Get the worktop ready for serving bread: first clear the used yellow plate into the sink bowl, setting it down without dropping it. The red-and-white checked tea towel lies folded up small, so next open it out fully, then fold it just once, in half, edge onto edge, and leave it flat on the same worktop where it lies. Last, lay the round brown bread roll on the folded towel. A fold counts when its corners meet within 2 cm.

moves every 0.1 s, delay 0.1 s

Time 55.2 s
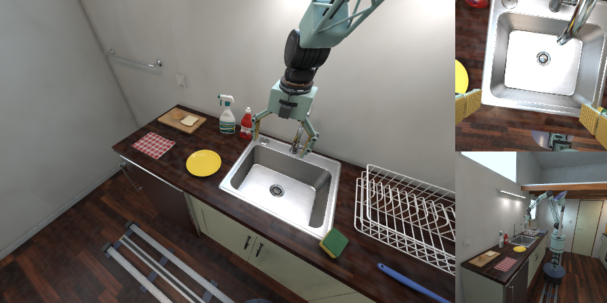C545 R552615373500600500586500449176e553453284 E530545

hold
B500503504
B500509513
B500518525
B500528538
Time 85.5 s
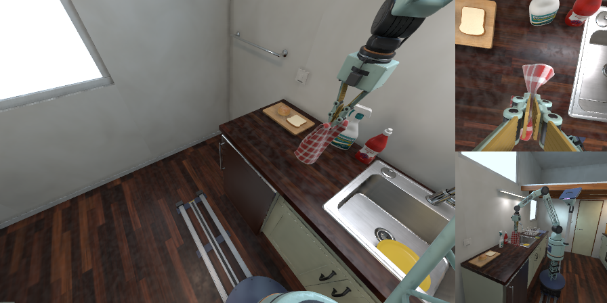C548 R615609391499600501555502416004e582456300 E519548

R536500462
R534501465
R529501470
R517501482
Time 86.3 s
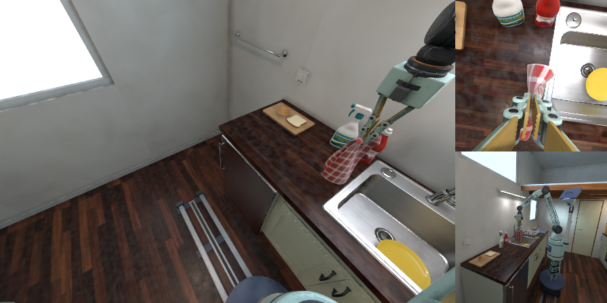C548 R634609371500600500555500416004e589453288 E519548

hold
R501500500
hold
hold
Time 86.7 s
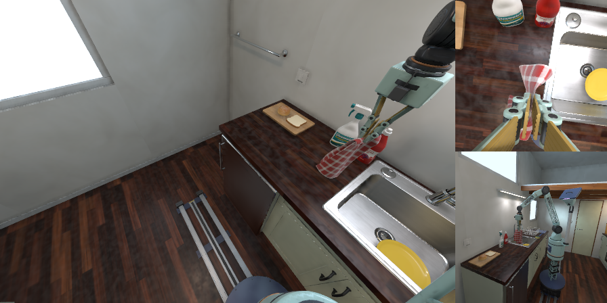C548 R634609371500600500555500416004e589453289 E519548

hold
hold
hold
hold
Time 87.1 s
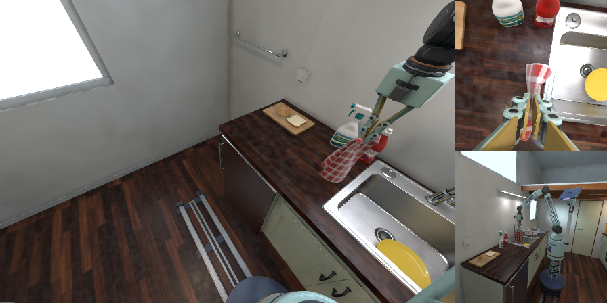C548 R634609371500600500555500416004e589453289 E519548

hold
hold
hold
hold
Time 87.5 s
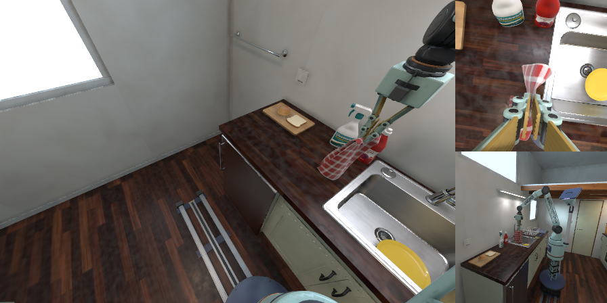C548 R634609371500600500555500416004e589453289 E519548

hold
hold
hold
hold
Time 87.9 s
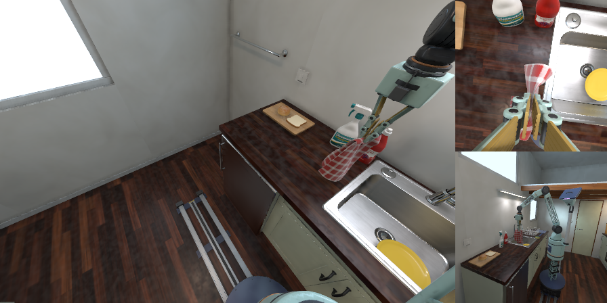C548 R634609371500600500555500416004e589453289 E519548

hold
hold
hold
hold
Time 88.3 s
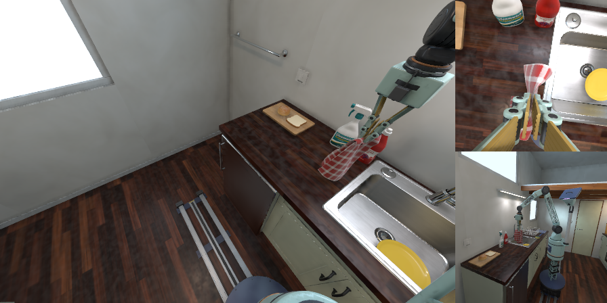C548 R634609371500600500555500416004e589453289 E519548

hold
hold
hold
hold
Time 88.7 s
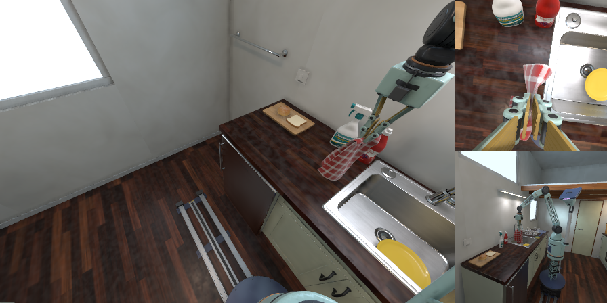C548 R634609371500600500555500416004e589453289 E519548

hold
hold
hold
hold
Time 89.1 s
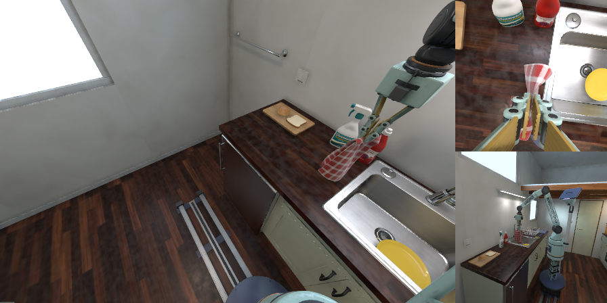C548 R634609371500600500555500416004e589453289 E519548

hold
hold
hold
hold
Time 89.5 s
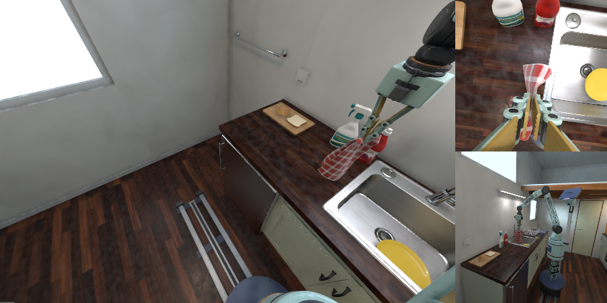C548 R634609371500600500555500416004e589453289 E519548

hold
hold
hold
hold
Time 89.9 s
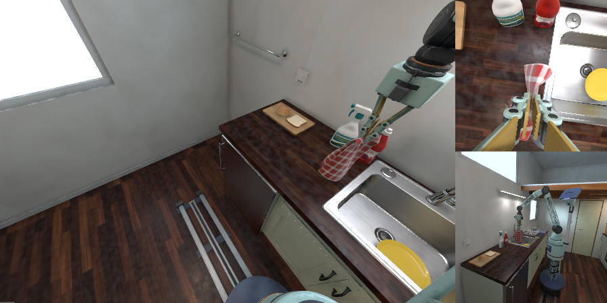C548 R634609371500600500555500416004e589453289 E519548

hold
hold
hold
R510501488500497500500
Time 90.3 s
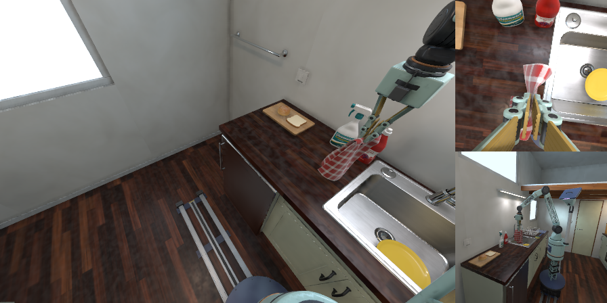C548 R634609371500600500555500416004e589453289 E519548

R519501475500494500500
R526501466501492500500
R527501464500492500500
R529502464499492499500
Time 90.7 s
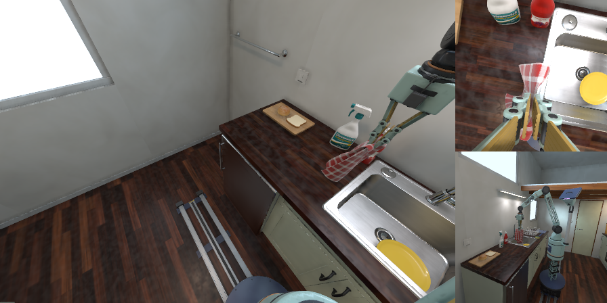C548 R641610362499600501561501421004e591452284 E519548

R529503463498492499500
R527506465498492499500
R525512468498492499500
R519523476498494498500
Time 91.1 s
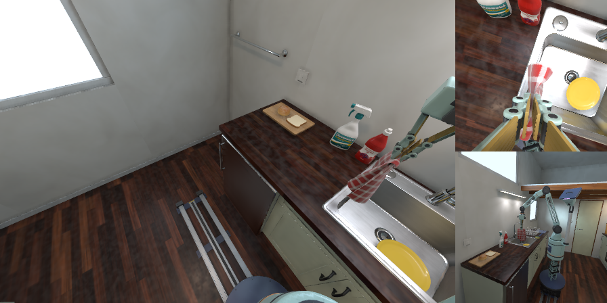C548 R655612345499600502571502430004e598451276 E519548

R513531485499496498500
R506536493
R503537497
R501536499499500499500
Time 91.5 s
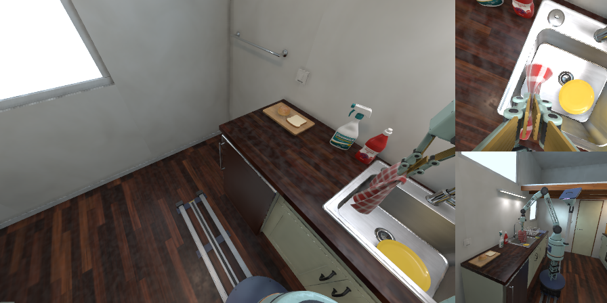C548 R659625339499600501575501433004e605455282 E519548

R500536502
R496534508
R491530514
R486523520
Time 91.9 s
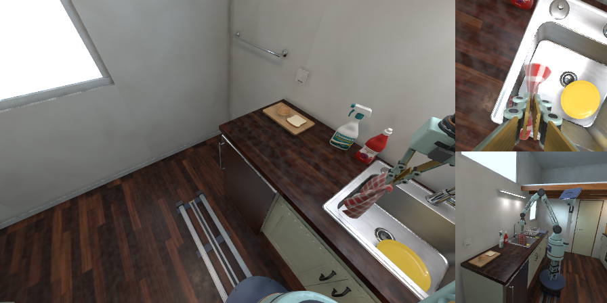C548 R659639341500600499574500433004e611460289 E519548

R483518525
R482515528
R481514529
R481514529
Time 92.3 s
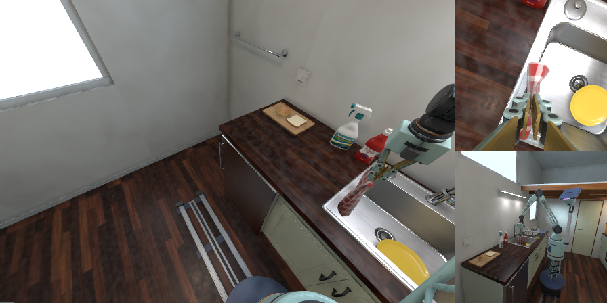C548 R652648352501600499574499433004e611466303 E519548

R481515528
R482516527
R483517526
R483520526
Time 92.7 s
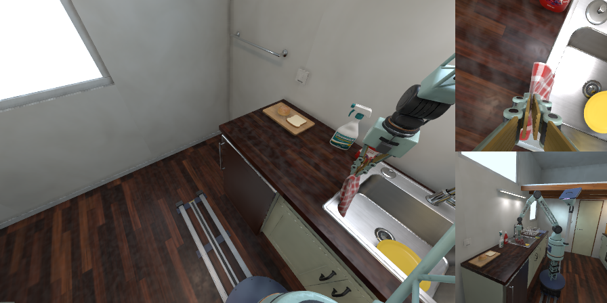C548 R644655364501600499574499433004e609471313 E519548

R484521526
R484522525
R483522524
R484522524
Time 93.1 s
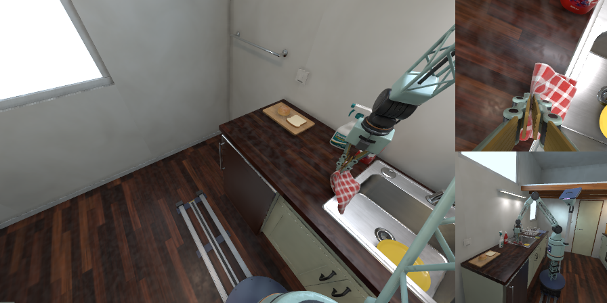C548 R638663374500600498574499433004e608477322 E519548

R484522524
R485522523
R486520522
R489515518
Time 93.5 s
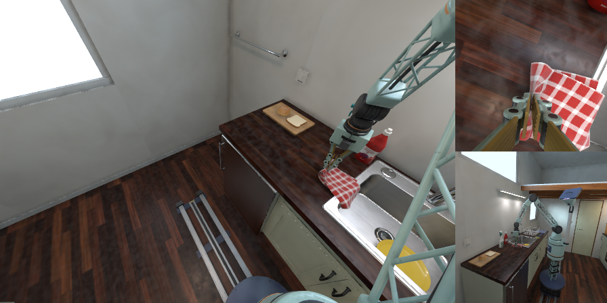C548 R631673384500600499574499433004e606485333 E519548

R491511512
R495506507
hold
hold
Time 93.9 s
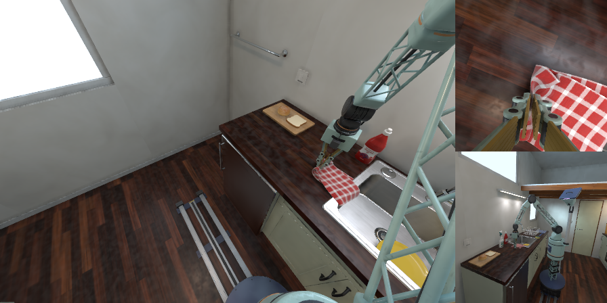C548 R627677390501600499575499433005e604489338 E519548

hold
R500502499
hold
R500501499500500500522
R501498500
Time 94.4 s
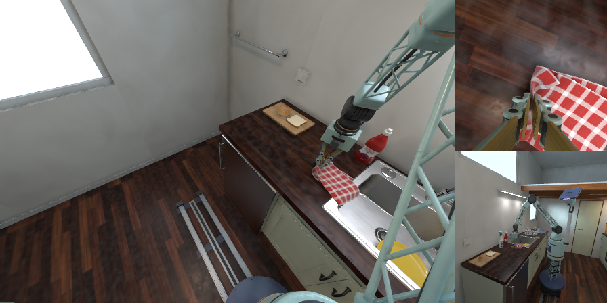C548 R627677390500600500575500433005e604489338 E519548

R501494500500500500531
R501489499
R501480499501500500523
R501471499
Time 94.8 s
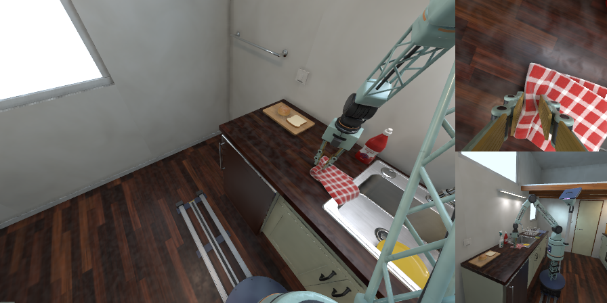C548 R627674390500600500575500433039e603487337 E519548

R504467493502501502506
R508470484506503505500
R511478478509504507505
R510487476510504508500
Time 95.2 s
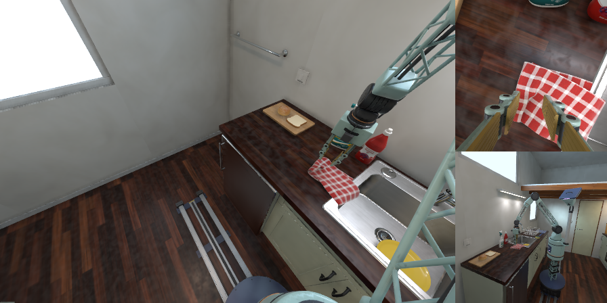C548 R630660384496600508572509431051e605476322 E519548

R510494478509504508500
R510497479509504507504
R510496479509504507500
R509496479508504507500
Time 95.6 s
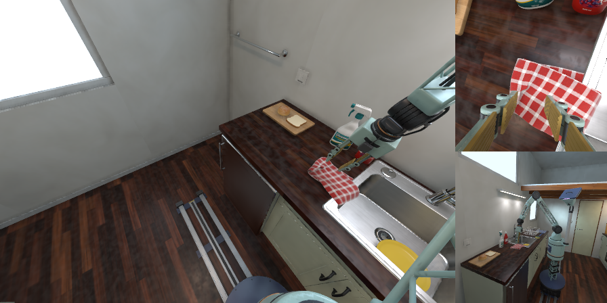C548 R634658375487596523566526430056e614472311 E519548

R510497479509504507503
R509498479510504507500
R511498477510504508500
R511500475511505509500
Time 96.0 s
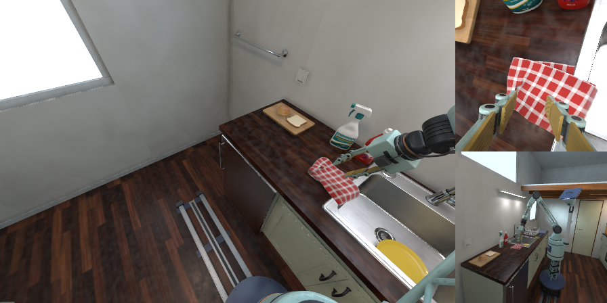C548 R638657367480591536559540430059e621471303 E519548

R512502473513505509500
R513506472514505510503
R513508472514505510500
R512511472514506511500
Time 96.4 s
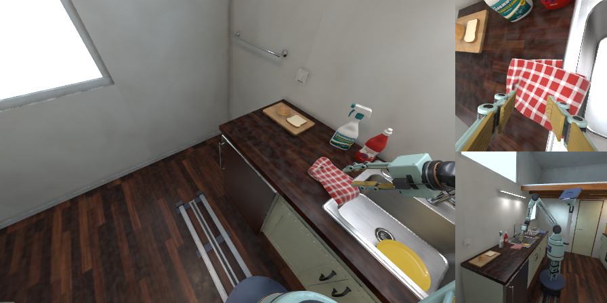C548 R643658355472580554547560436062e638475293 E519548

R512513473515506511500
R513515473515505511500
R512516473515505510500
R509518475514505510500
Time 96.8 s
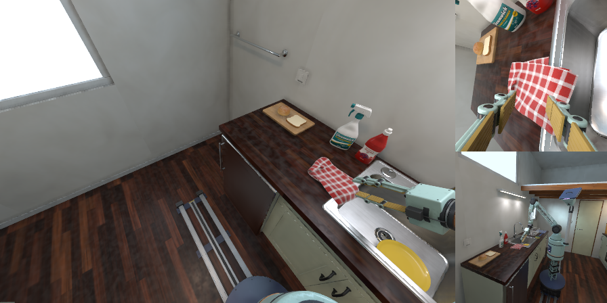C548 R648663343467561572532579447062e665491281 E519548

R508522479513505510500
R506525484511504509500
R503530490509503507500
R500533497507502505500
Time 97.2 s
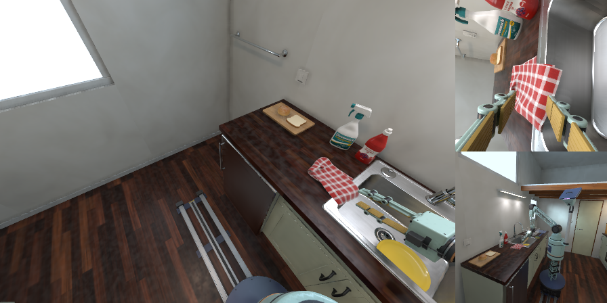C548 R652673335466543584517590461062e690516269 E519548

R499531501506501503500
R499524501504501502500
R500514500
hold
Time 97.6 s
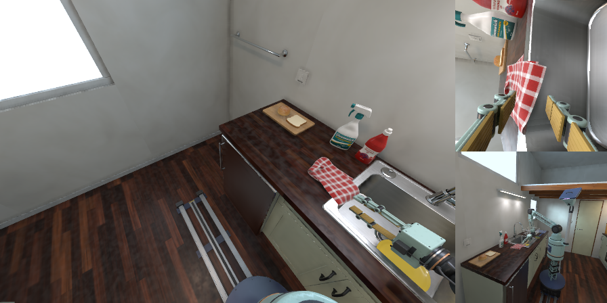C548 R651684335465534588512594469062e702539267 E519548

hold
hold
R495499506500500500493
R492499512500500500487
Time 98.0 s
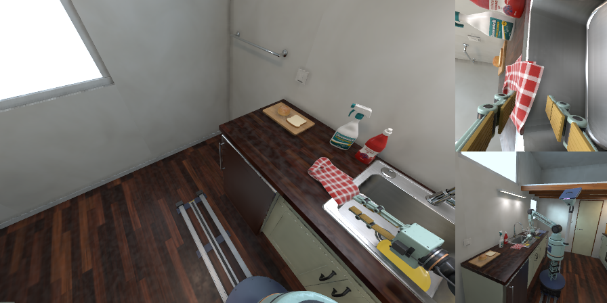C548 R651685336466534588512594468062e703540268 E519548

R491499515
R492498513500500500477
R495495508
R498492504500500500485
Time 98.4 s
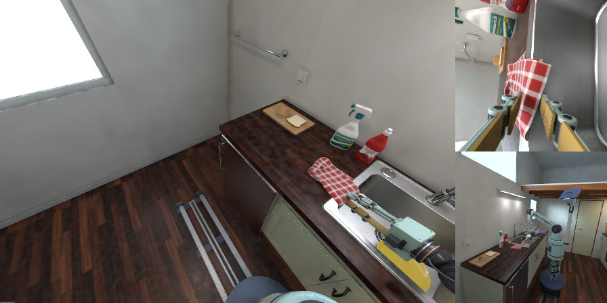C548 R648684341466534587513594468037e701540274 E519548

R499490502
R499491502500500500486
R500496501
R500502499501500500492
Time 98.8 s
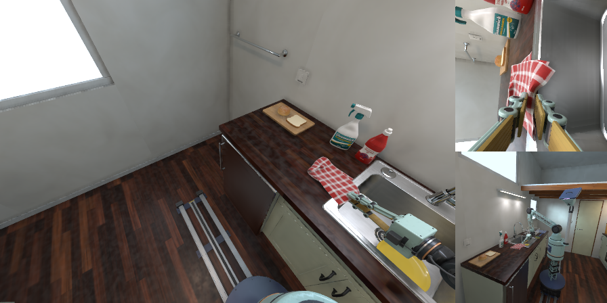C548 R647680342466535587513594468014e699536275 E519548

R500506499
R500505500501500500494
R500504500500500500494
R501503500500500500495
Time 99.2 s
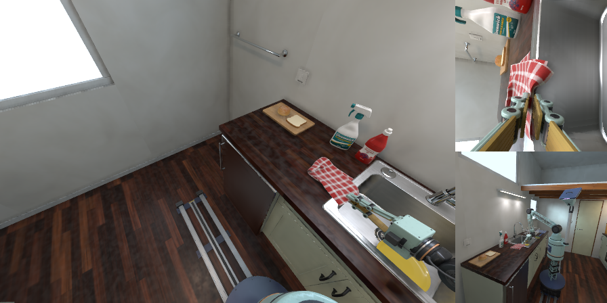C548 R647682342466534588513594469009e700538275 E519548

hold
R500500500
R499496501499500500500
R499490501
